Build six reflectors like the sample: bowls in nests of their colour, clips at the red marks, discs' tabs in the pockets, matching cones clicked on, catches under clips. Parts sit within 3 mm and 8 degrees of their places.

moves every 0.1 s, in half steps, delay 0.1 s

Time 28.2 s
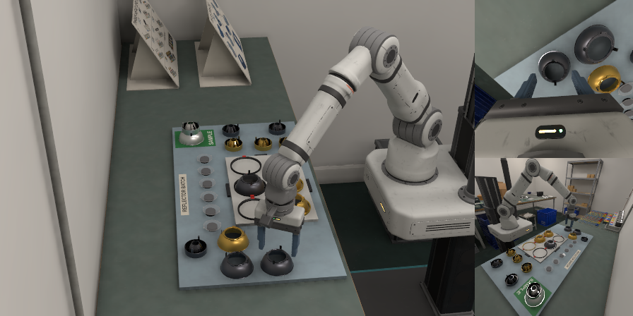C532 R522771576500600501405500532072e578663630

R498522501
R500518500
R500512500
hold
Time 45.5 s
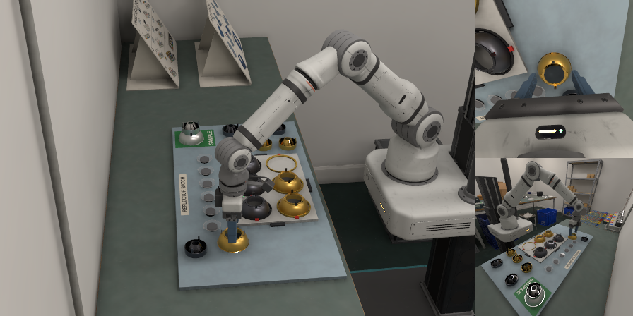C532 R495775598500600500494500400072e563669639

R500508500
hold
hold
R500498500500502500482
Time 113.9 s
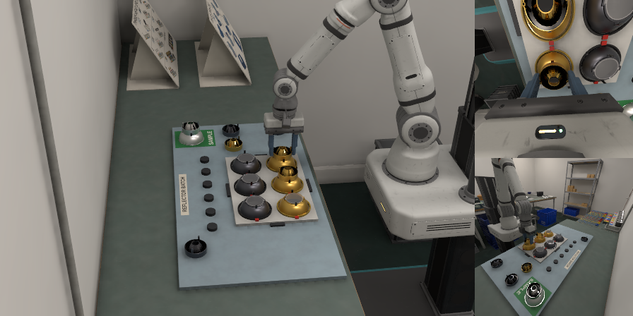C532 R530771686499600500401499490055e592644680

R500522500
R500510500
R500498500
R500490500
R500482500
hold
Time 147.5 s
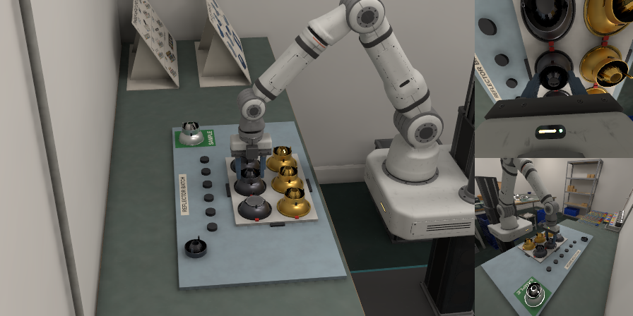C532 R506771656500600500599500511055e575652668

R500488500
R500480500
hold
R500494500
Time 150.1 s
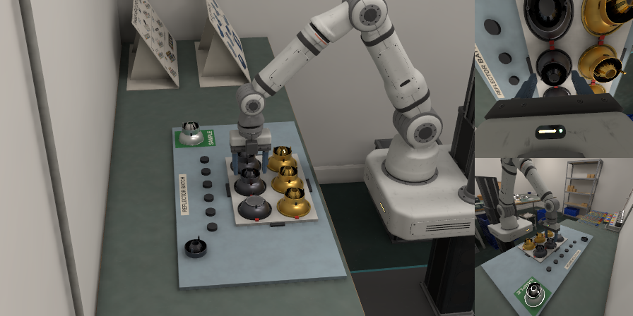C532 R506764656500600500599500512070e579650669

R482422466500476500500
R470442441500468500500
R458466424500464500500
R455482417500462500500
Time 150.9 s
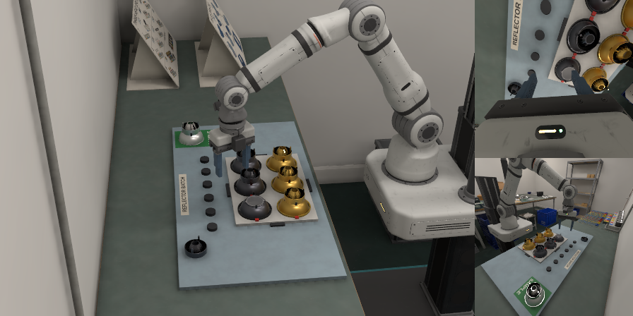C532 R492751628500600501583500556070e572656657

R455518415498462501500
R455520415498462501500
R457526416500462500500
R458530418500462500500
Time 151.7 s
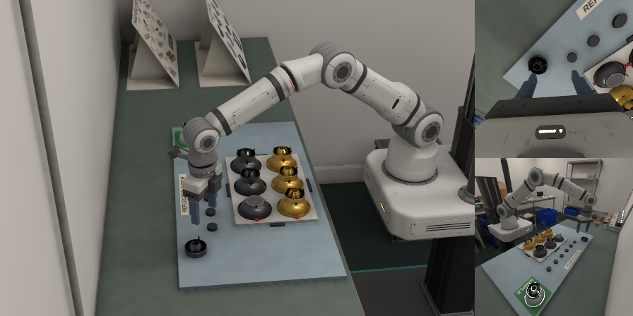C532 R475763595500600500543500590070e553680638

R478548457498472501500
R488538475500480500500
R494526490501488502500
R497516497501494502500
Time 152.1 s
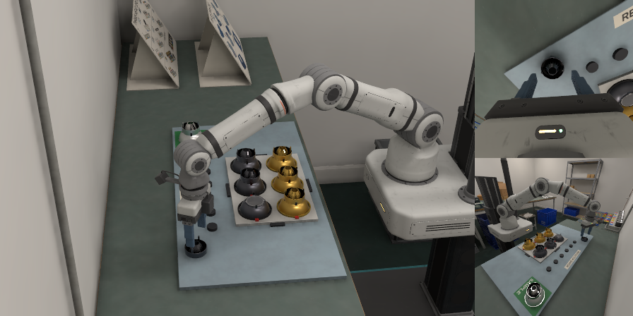C532 R471771589501600500529499596070e549688633

R500508500498496501500
hold
R500500500500500500500
hold
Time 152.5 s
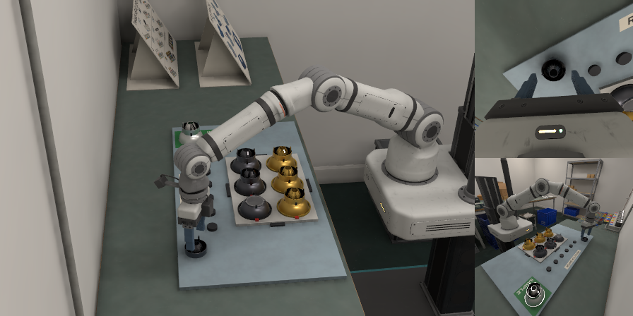C532 R471772589500600500526500596070e549689633

hold
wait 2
R500516500500502500500
R500532500500504500500
R502540499
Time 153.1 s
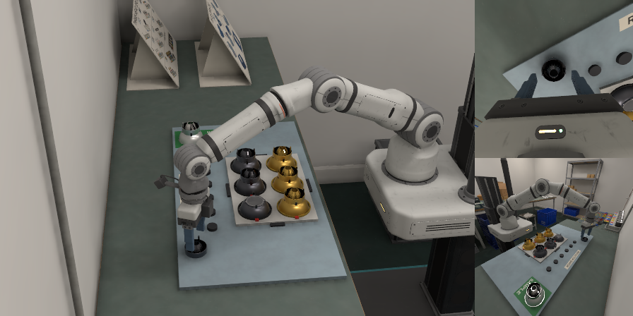C532 R471774588500600500527500596070e548691633

R499532498
R500520500
R500510500
hold
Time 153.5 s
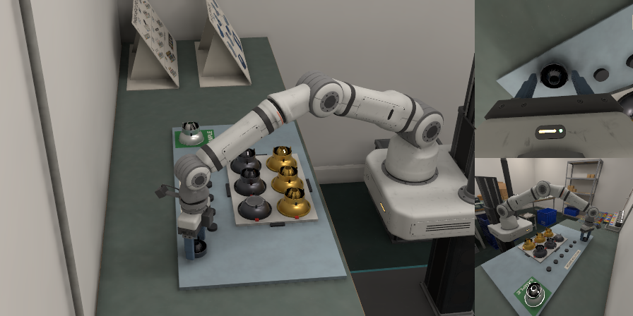C532 R471780588500600500528500596070e547693632

hold
R500500500500500500482
hold
hold
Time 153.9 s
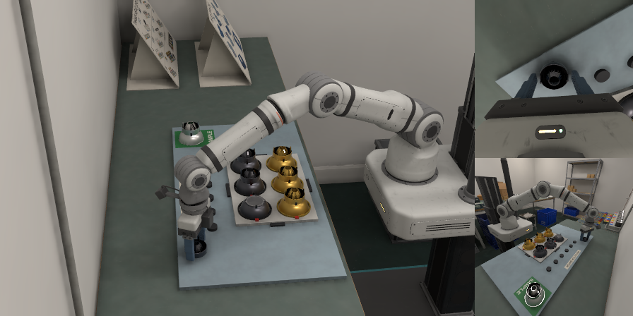C532 R471781588500600500528500596067e547693632

hold
hold
hold
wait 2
R511488511500512500490
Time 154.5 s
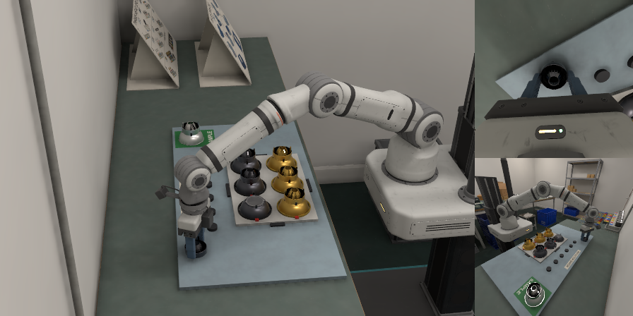C532 R471781588500600500528500596054e547693632

R522476523500522500500
R533468538498532501500
R540470544500536500500
R540474546500540500500
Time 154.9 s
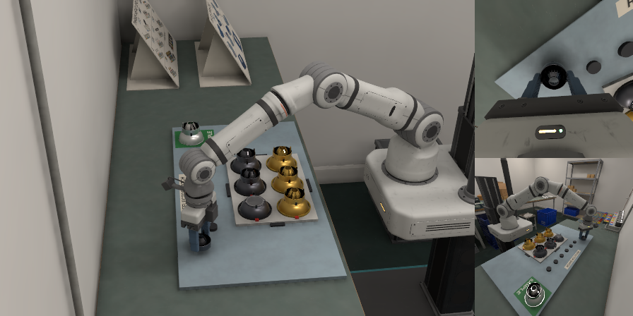C532 R475777592500600500541500591051e550685635

R542474545500538500500
R543474547500538500500
R544474549502538499493
R544476549502540499504
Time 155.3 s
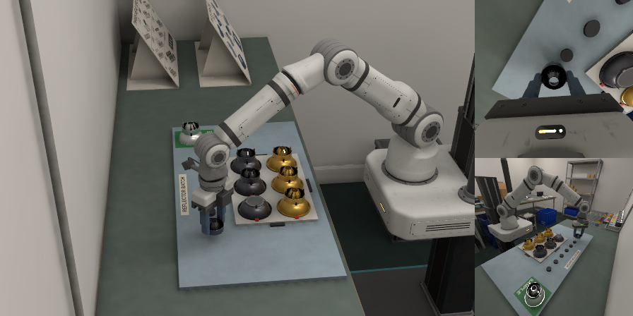C532 R483772602499600500564501577050e557673641

R544480549499540498500
R544480549499538498500
R544482549500538500500
R544484549502538499500
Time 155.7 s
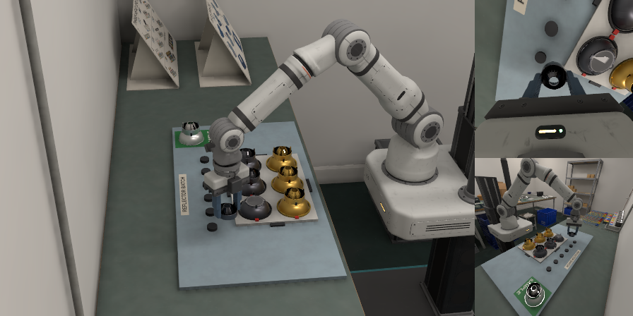C532 R492768612500600499583500557050e565664647

R546486548502540499500
R544490549500538500500
R544496549500538500500
R536506540500532500500
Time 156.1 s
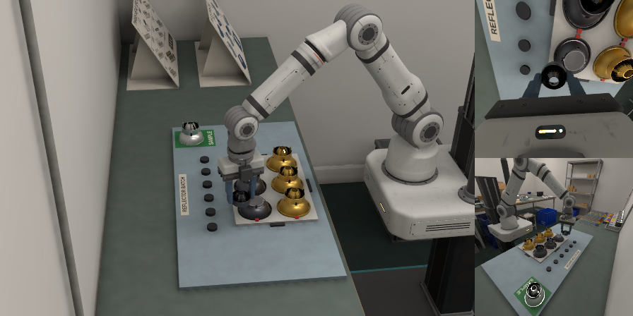C532 R501765622500600500595500532050e572656653

R527512528502524499500
R513516516502516499500
R506512509500510500500
R501508502
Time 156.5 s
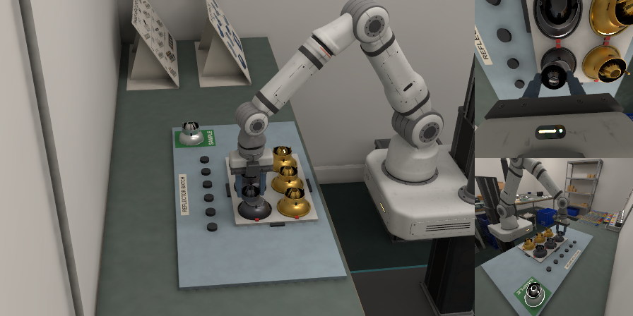C532 R506767629500600500599500513051e575654656

hold
R502500499500500500490
hold
hold
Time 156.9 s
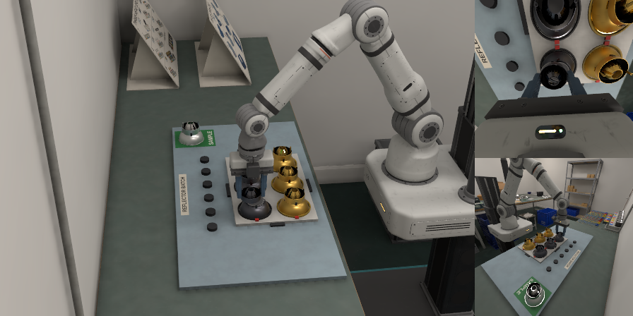C532 R506768629500600500599500512053e575654656

hold
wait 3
R502502499
R504506500
R509506501
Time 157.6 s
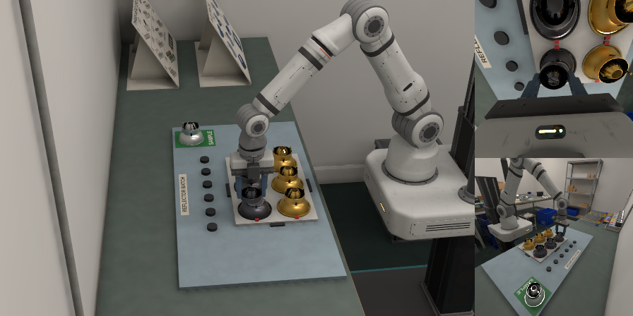C532 R507768629500600500599500512055e575654656

R512504502
R512500502
R512500502
hold
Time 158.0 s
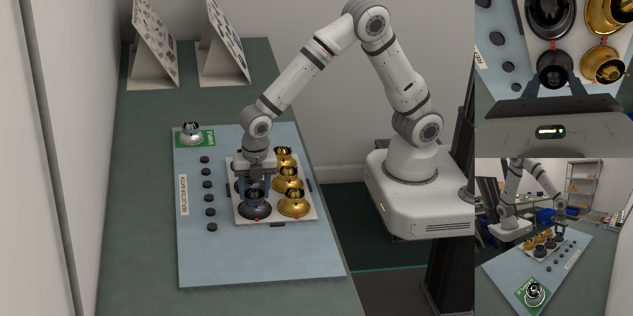C532 R509769629500600500599500512055e576653657

hold
R500504500
R500508500
R500514500
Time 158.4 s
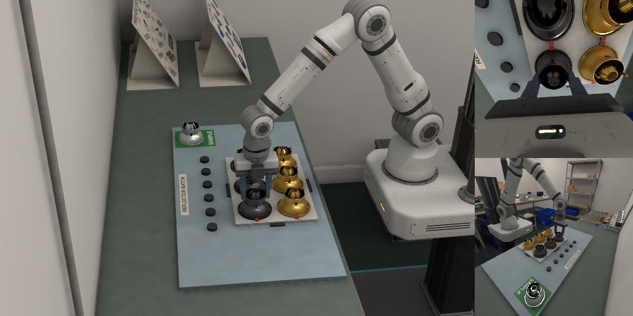C532 R509770629500600500599500512055e576653656

R500518500
R500524500
R500530500
hold
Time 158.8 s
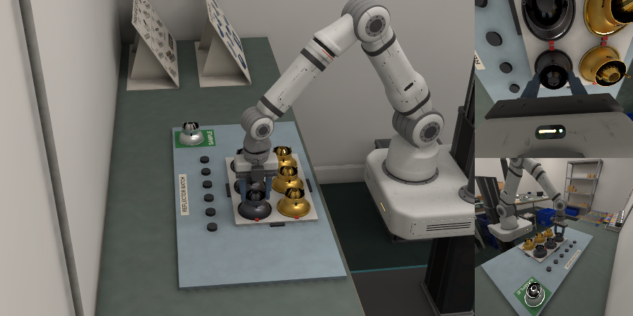C532 R509771629499600500599501512055e575653656

R500528500
hold
R500524500
R500512500
R500498500
R500490500
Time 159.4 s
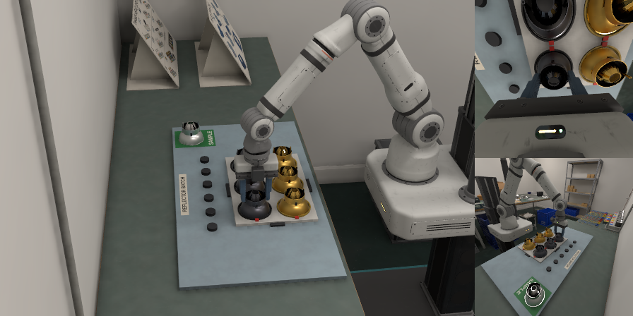C532 R509771629499600500599501512055e576654656

R500482500
hold
R500494500
hold
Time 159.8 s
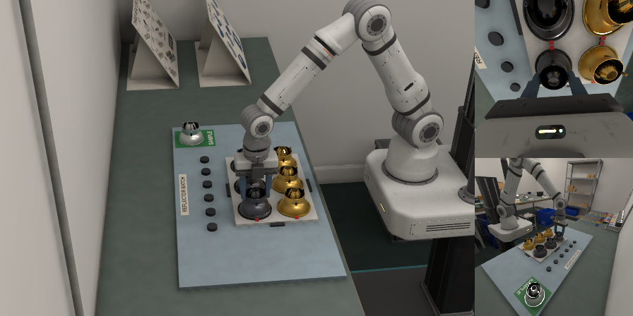C532 R509769629500600500599500512055e577653657

hold
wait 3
R500508500
R500518500
R500516500
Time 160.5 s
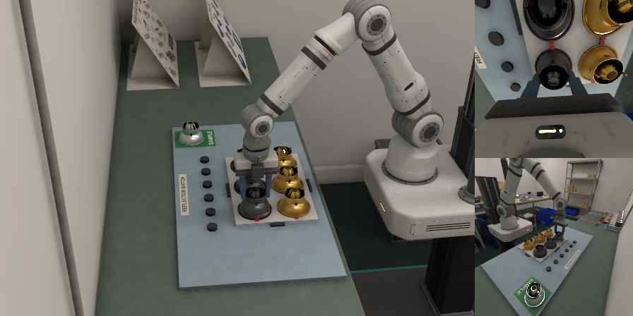C532 R509769629500600500599500512055e577653657

R500506500500500500511
hold
hold
hold
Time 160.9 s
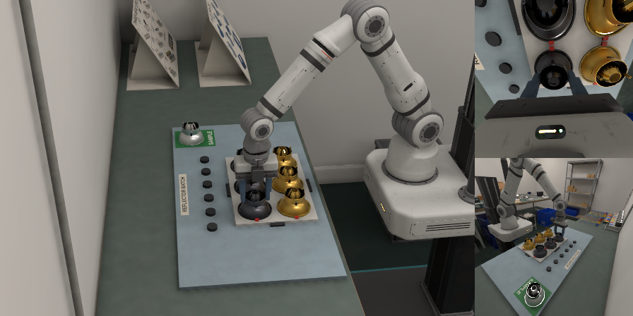C532 R509771629500600500599500512065e576654656

hold
hold
R500490500
R500476500
R500456500
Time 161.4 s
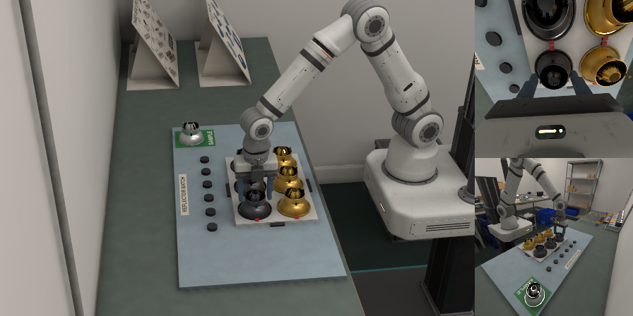C532 R509770629500600500599500512066e576653656

R503438501
R513420505
R523410510
R536408515
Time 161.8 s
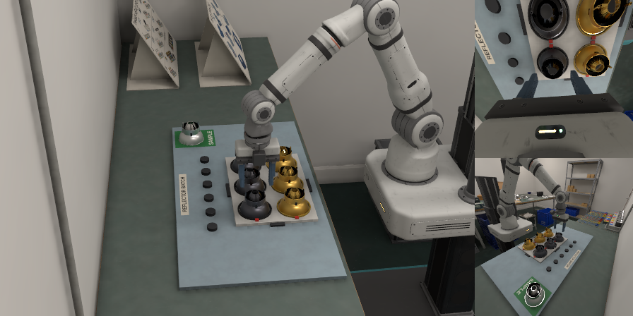C532 R511754630499600500599501512066e585648660

R544414519
R544432519
R536450515
R520474507
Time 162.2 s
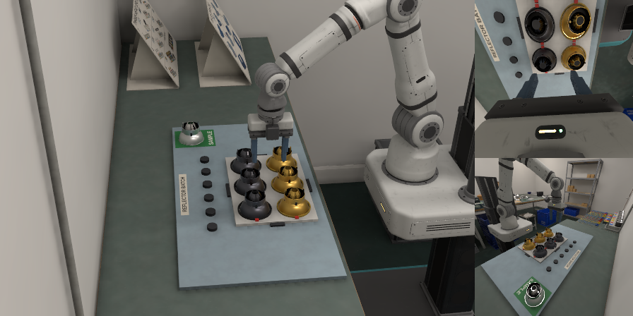C532 R519741633499600500599501512066e596643665

hold
R502500499
hold
hold
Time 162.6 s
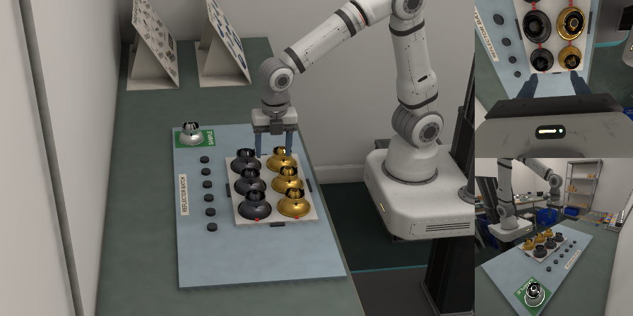C532 R521739634500600500599500512066e599642666

hold
hold
hold
hold
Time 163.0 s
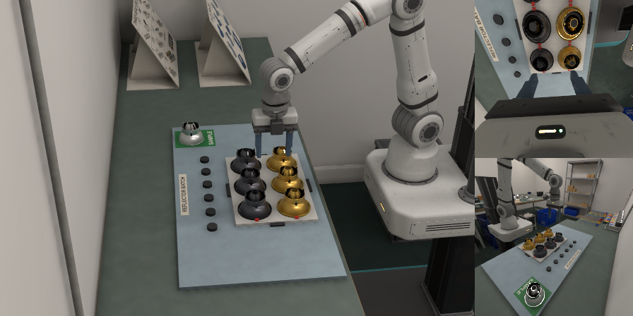C532 R521739634500600500599500512066e599642666

hold
hold
hold
hold
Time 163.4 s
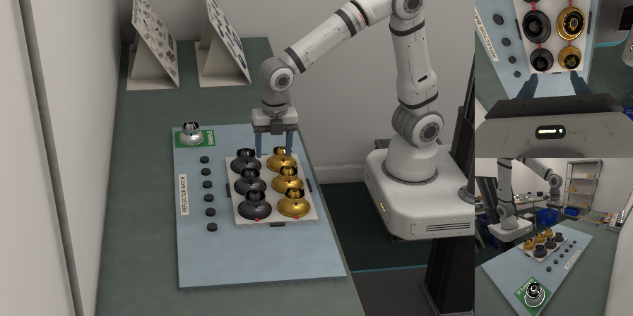C532 R521739634500600500599500512066e599642666

done
